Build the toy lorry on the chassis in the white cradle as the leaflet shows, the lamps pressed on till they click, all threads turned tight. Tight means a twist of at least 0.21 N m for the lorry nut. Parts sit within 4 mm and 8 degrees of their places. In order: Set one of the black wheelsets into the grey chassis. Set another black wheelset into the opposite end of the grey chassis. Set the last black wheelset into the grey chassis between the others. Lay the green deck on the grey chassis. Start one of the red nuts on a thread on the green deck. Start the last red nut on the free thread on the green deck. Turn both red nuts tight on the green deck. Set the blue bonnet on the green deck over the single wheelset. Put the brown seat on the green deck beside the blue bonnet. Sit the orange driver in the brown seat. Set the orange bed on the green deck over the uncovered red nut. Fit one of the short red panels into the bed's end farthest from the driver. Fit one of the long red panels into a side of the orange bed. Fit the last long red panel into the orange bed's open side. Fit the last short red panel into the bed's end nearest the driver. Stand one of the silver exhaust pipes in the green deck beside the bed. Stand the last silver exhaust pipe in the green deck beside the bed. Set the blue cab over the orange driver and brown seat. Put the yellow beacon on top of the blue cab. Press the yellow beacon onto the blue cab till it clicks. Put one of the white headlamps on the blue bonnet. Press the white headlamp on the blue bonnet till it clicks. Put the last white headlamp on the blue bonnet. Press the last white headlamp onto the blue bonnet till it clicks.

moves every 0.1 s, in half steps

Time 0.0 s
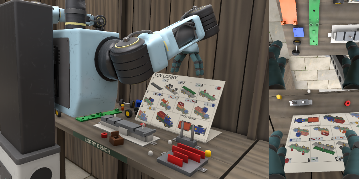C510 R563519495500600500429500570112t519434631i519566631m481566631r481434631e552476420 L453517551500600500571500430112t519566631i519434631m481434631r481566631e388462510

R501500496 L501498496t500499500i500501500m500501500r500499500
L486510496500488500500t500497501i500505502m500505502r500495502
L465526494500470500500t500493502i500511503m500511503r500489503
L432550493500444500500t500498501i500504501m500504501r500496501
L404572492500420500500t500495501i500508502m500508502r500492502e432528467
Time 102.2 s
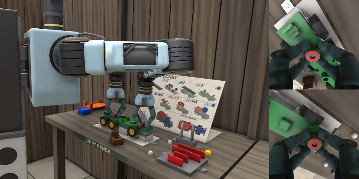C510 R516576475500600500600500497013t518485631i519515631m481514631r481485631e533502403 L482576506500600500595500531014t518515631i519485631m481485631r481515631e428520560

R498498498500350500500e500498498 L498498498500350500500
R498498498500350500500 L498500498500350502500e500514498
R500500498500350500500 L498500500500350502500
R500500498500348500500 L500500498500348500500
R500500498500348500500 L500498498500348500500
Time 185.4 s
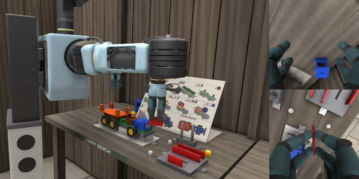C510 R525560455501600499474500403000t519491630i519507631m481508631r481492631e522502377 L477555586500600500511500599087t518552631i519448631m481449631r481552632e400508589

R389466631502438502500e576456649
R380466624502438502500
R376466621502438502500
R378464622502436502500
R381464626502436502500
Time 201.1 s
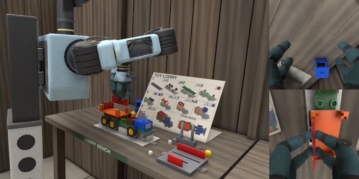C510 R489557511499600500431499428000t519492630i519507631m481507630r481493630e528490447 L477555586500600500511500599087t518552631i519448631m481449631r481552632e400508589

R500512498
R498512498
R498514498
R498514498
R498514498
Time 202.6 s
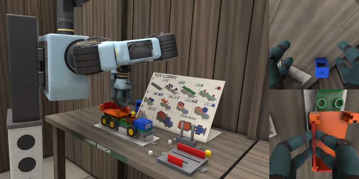C510 R489566512498600500430499428000t519492630i519507631m481507630r481493630e529495447 L477555586500600500511500599087t518552631i519448631m481449631r481552632e400508589

hold
R498498498
hold
Rt500522487i500464472m500465473
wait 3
Rt500512494i500480488m500480489r500520489
Rt500501500i500501500m500499500r500501500
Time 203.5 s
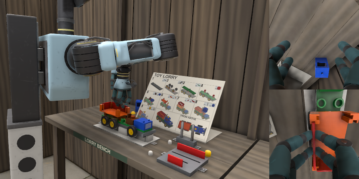C510 R489566512498600500430499428000t519492630i519507631m481507631r481493631e529495447 L477555586500600500511500599087t518552631i519448631m481449631r481552632e400508589

Rt500498500i500502500m500502500r500498500
Rt500496500i500504500m500504500r500496500
Rt500493500i500507500m500506500r500493500
Rt500493501i500508500m500507500r500493500
Rt500496501i500505500m500505500r500495500
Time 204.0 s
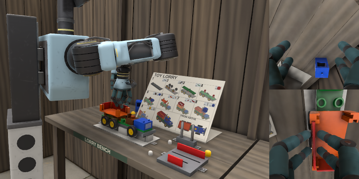C510 R489566512498600500430499428013t519485631i519514631m481514631r481486631e529495447 L477555586500600500511500599087t518552631i519448631m481449631r481552632e400508589

Rt500499500m500502500r500498500
R501498496
hold
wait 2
R501484496
R505460491
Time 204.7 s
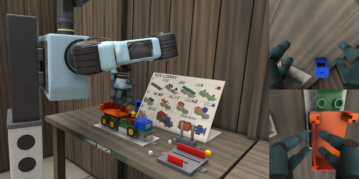C510 R489564512498600500430499428016t519484631i519516631m481516631r481484631e529494447 L477555586500600500511500599087t518552631i519448631m481449631r481552632e400508589

R519442474
R542438451
R568454424
R591480399
R605500384
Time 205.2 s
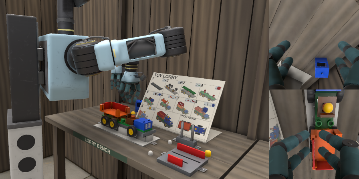C510 R501556499498600501430499428016t519484631i519516631m481516631r481484631e533490432 L477555586500600500511500599087t518552631i519448631m481449631r481552632e400508589

R615514375498498500500
R615518371
R615520371498498498500
R615520371498498498500e472520355
R617520372
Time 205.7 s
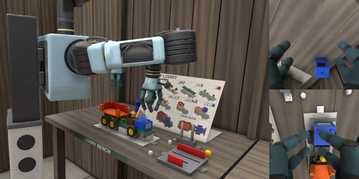C510 R525559475498600501431500427016t519484631i519516631m481516631r481484631e533495401 L477555586500600500511500599087t518552631i519448631m481449631r481552632e400508589

R617520372498498498500
R615520371
R615522369
R615522369498498498500
R610532379
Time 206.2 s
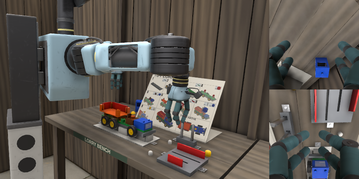C510 R549563449498600502432500427016t519484631i519516631m481516631r481484631e524501379 L477555586500600500511500599087t518552631i519448631m481449631r481552632e400508589

R596550393497498496500
R573568417
R547578445
R524570469
R510546485
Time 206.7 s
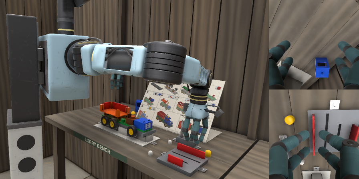C510 R562576436500600500432500426016t519484631i519516631m481516631r481484631e520505373 L477555586500600500511500599087t518552631i519448631m481449631r481552632e400508589

hold
hold
hold
R498500500500500500500
R498502500
R500518502e507498507
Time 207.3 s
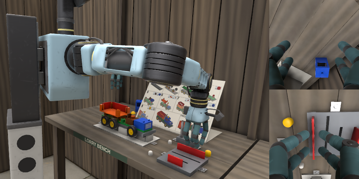C510 R562578436500600500432500426016t519484631i519516631m481516631r481484631e520506374 L477555586500600500511500599087t518552631i519448631m481449631r481552632e400508589

R499534504e511500509
R500544502e511504511
R498540500e511506511
R498526500
hold
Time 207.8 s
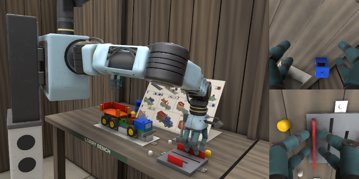C510 R562585436500600500432500426016t519484631i519516631m481516631r481484631e522506375 L477555586500600500511500599087t518552631i519448631m481449631r481552632e400508589

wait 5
R498500500
hold
hold
R498498500t500504500i500495500m500495500r500505500
hold
Rt500504500i500495500m500495500r500505500
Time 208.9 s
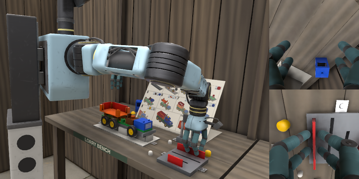C510 R562586436500600500432500426010t519487631i519513631m481513631r481487631e522506376 L477555586500600500511500599087t518552631i519448631m481449631r481552632e400508589

Rt500504500i500495500m500495500r500505500
Rt500504500i500495500m500495500r500505500
Rt500504500i500495500m500495500r500505500
Rt500501500i500499499m500499499r500501499
R498500500t500509495i500485492m500485492r500515492
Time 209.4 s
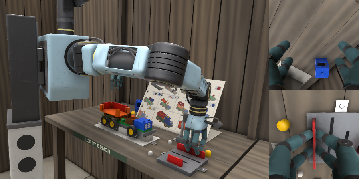C510 R562585437500600500432500426002t519491631i519509632m481509632r481491631e522506376 L477555586500600500511500599087t518552631i519448631m481449631r481552632e400508589

Rt500518490i500471482m500471482r500529482
Rt500524484i500463472m500463472r500537472
R498498500t500523486i500464473m500464473r500536473
R498496500
R498484500
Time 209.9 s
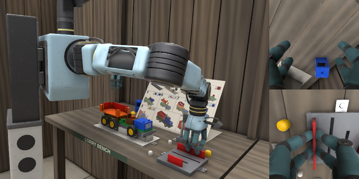C510 R562585437500600500432500426000t519493629i519507630m481507630r481493630e522506376 L477555586500600500511500599087t518552631i519448631m481449631r481552632e400508589

R498466500
R496446501
R494426503
R485414510
R471406519
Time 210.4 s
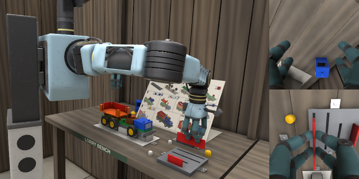C510 R560573438500600500432500426000t519493629i519507630m481507630r481493630e520504374 L477555586500600500511500599087t518552631i519448631m481449631r481552632e400508589

R451408536
R429416552
R407430569
R387448582e524470533
R376460591e534466551
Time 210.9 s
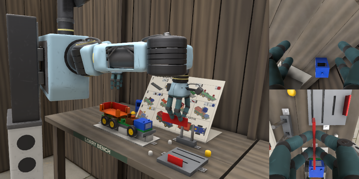C510 R544558450501600500433501426000t519493629i519507630m481507630r481493630e521501376 L477555586500600500511500599087t518552631i519448631m481449631r481552632e400508589

R369468596500502502500
R367470598
R365472598
R365474598
R365474598
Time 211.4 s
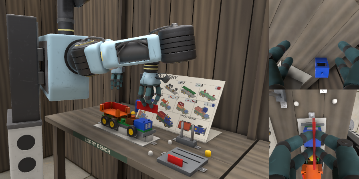C510 R518552470501600499432500427000t519493629i519507630m481507630r481493630e530493392 L477555586500600500511500599087t518552631i519448631m481449631r481552632e400508589

R365472598502502502500e529456641
R365472598e515452649
R365472596e499450655
R365474596
R374490589
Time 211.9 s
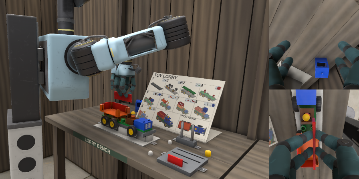C510 R491546489501600499431500427000t519493629i519507630m481507630r481493630e533483423 L477555586500600500511500599087t518552631i519448631m481449631r481552632e400508589

R390514577
R416540558
R445560535
R471558519
R487538506
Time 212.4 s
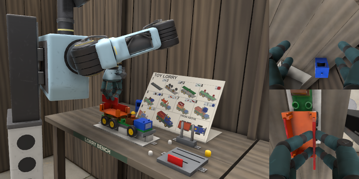C510 R478555499500600499431500427000t519493629i519507630m481507630r481493630e528484443 L477555586500600500511500599087t518552631i519448631m481449631r481552632e400508589

R494518501
Rt500521487
hold
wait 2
R500504498
R500508498500502502500
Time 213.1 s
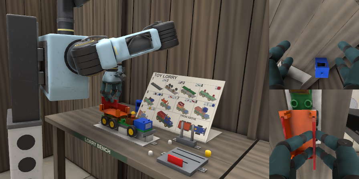C510 R477556499500600500431500427000t519493629i519507630m481507630r481493630e528485444 L477555586500600500511500599087t518552631i519448631m481449631r481552632e400508589

R500512498
R500514498
R500514498
R500514498
R500514498
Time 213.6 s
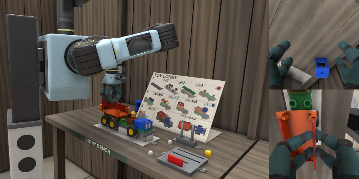C510 R477559500499600500431499428000t519493629i519507630m481507630r481493630e528486445 L477555586500600500511500599087t518552631i519448631m481449631r481552632e400508589

R498516498
R498514498
R498514498
R499514496
R501514496
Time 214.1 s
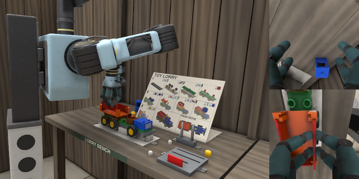C510 R477562500499600499430499428000t519493629i519507630m481507630r481493630e528488445 L477555586500600500511500599087t518552631i519448631m481449631r481552632e400508589

R500514498
R498514498
R498514498
R498514498
R500510498
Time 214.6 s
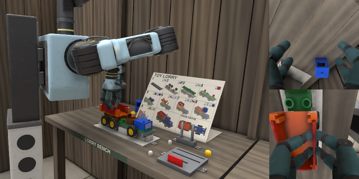C510 R477565500499600499431499428000t519493629i519507630m481507630r481493630e528489446 L477555586500600500511500599087t518552631i519448631m481449631r481552632e400508589

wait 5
R501500496
hold
hold
hold
Rt500516492i500472482m500471481r500528482
Rt500506498i500490495m500489495r500510495
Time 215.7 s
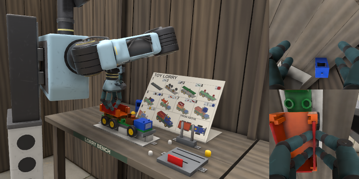C510 R478566499499600500431499428000t519493629i519507630m481507630r481493630e528490446 L477555586500600500511500599087t518552631i519448631m481449631r481552632e400508589

Rt500499500i500501500m500501500r500499500
Rt500497500i500503500m500503500r500497500
Rt500495500i500505500m500505500r500495500
Rt500493500i500507500m500507500r500493500
hold
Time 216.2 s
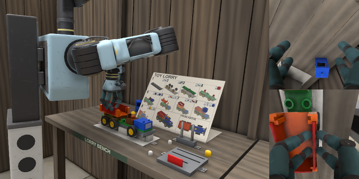C510 R478566499499600500431499428009t519487630i519512631m481513631r481487631e528490446 L477555586500600500511500599087t518552631i519448631m481449631r481552632e400508589

Rt500497501
Rm500501500r500499500
hold
R498498498
hold
R499494496
R503474492
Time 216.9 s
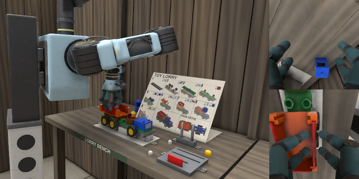C510 R477565499499600500431499428016t519484631i519516631m481516631r481484631e528489446 L477555586500600500511500599087t518552631i519448631m481449631r481552632e400508589

R508452485
R524440467
R542442443500498500500
R567464416
R587486398
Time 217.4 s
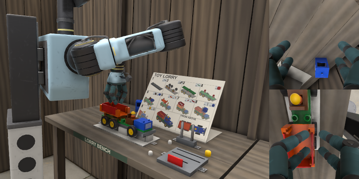C510 R485556490499600500431500428016t519484631i519516631m481516631r481484631e532485434 L477555586500600500511500599087t518552631i519448631m481449631r481552632e400508589

R610506397
R623514403e504526339
R629516405498498498500e490532343
R627516401e475534348
R622516393e460540354
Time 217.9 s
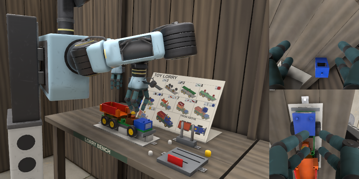C510 R510558471499600501432500427016t519484631i519516631m481516631r481484631e533491401 L477555586500600500511500599087t518552631i519448631m481449631r481552632e400508589

R614516383e446540356
R601516372
R590516364
R575518354498498498500
R561518350
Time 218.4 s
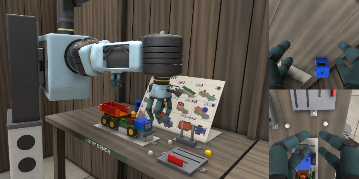C510 R530561445499600501432500427016t519484631i519516631m481516631r481484631e518501372 L477555586500600500511500599087t518552631i519448631m481449631r481552632e400508589

R547520353
R537524364
R537540386
R540558410e445528473
R534572440
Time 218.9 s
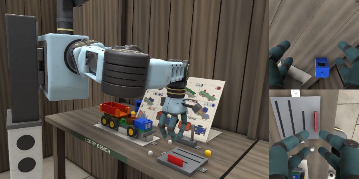C510 R539569422500600501432500426016t519484631i519516631m481516631r481484631e499509357 L477555586500600500511500599087t518552631i519448631m481449631r481552632e400508589

R523572465
R510554481
hold
R498510498
hold
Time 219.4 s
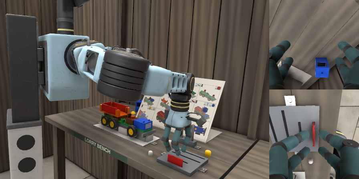C510 R541577418500600500432500426016t519484631i519516631m481516631r481484631e497511356 L477555586500600500511500599087t518552631i519448631m481449631r481552632e400508589

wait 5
R498498500
hold
hold
R498518500500498500500
R500536500
R500544500
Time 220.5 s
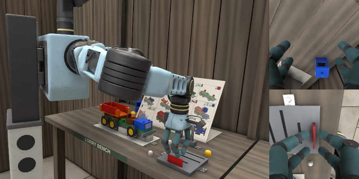C510 R541580419500600500433500426016t519484631i519516631m481516631r481484631e498510357 L477555586500600500511500599087t518552631i519448631m481449631r481552632e400508589

R500540500
R498526500
hold
hold
hold
hold
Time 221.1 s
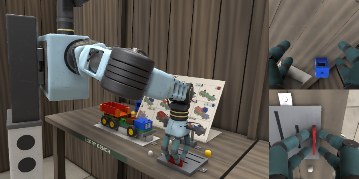C510 R541585419500600500433500426016t519484631i519516631m481516631r481484631e500510357 L477555586500600500511500599087t518552631i519448631m481449631r481552632e400508589

Rt500505500i500495500m500495500r500504500
hold
Rt500505500m500495500r500504500
Rt500505500i500495500m500495500r500504500
Rt500505500i500495500m500495500r500504500
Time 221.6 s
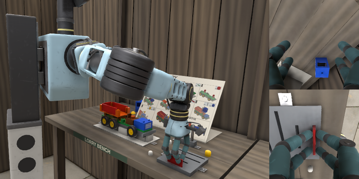C510 R541585419500600500433500426004t519491631i519511631m481510631r481489631e500510357 L477555586500600500511500599087t518552631i519448631m481449631r481552632e400508589

Rt500505500i500495500m500495500r500504500
Rt500500499i500501500m500499500r500505500
Rt500503498i500495498m500495498r500504498
Rt500507497i500490495m500490495r500508496
Rt500509496i500485493m500486493r500511494
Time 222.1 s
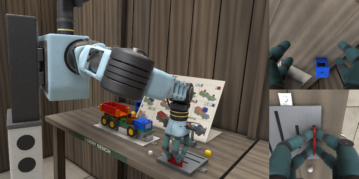C510 R541585419500600500433500426001t519492631i519509631m481508631r481491631e500510357 L477555586500600500511500599087t518552631i519448631m481449631r481552632e400508589

Ri500487494
R498496500r500511495
R498484500
R498466500
R493446511500494500500
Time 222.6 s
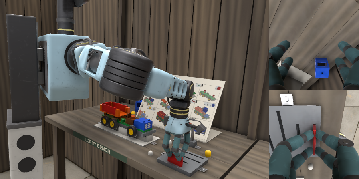C510 R541582419500600500433500426000t519493630i519509631m481508631r481491630e499510357 L477555586500600500511500599087t518552631i519448631m481449631r481552632e400508589

R480430530500482500500
R466426560500466500500
R453432597500446500500
R446438624500434500500
R444444642500426500500e608446584
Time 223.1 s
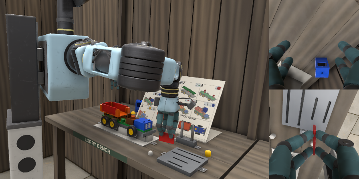C510 R534568435501600500459500409000t519493630i519509631m481508631r481491630e506507361 L477555586500600500511500599087t518552631i519448631m481449631r481552632e401508589

R439446648502426500500e612438605
R429446644502426502500
R416446637502426502500
R403446629502426502500
R392446621502424502500
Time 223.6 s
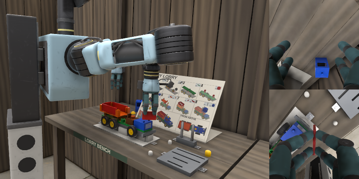C510 R519557463501600499510499400000t519493630i519509631m481508631r481491630e527494385 L477555586500600500511500599087t518552631i519448631m481449631r481552632e400508589

R386446617502424500500
R390446617502422502500e529444657
R398446624502422502500
R410462622502428502500
R424488609502436502500
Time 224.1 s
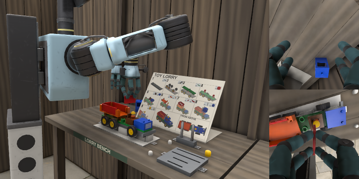C510 R498547487501600499559499419000t519493630i519509631m481508631r481491630e533483417 L477555586500600500511500599087t518552631i519448631m481449631r481552632e400508589

R443520584502452502500
R463548554504468502500
R480552528
R491538511504492501500
hold
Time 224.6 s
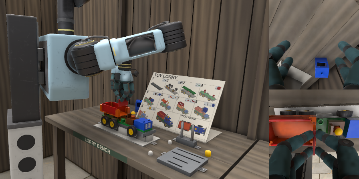C510 R492554497500600500573500431000t519493630i519509631m481508631r481491630e532486433 L477555586500600500511500599087t518552631i519448631m481449631r481552632e400508589

hold
hold
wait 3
R501500496
R501500494
hold
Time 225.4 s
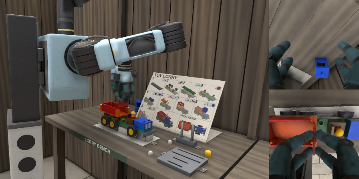C510 R492555497500600501573500431000t519493630i519509631m481508631r481491630e532487433 L477555586500600500511500599087t518552631i519448631m481449631r481552632e400508589

hold
hold
hold
R500500500
R502504502498496500500t500507498i500487494
R502508502
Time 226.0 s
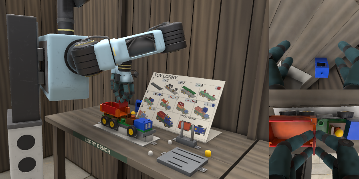C510 R492555497500600500573500432000t519493631i519509631m481508631r481491630e532487433 L477555586500600500511500599087t518552631i519448631m481449631r481552632e400508589

R500512500498496500500
R500512498
R500512498
R500512498
R498512498
